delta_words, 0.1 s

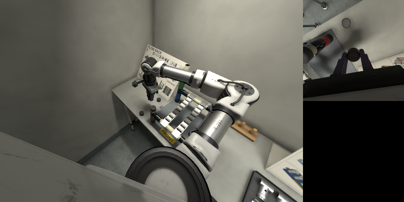R -9 489 439, 0 100 1, -51 -1 86, 33. Base. Camera 620, 0 77 64, 100 0 0

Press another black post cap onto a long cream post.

R right 13 up 55 away 4 tipnear 1 ccw 8 close 10
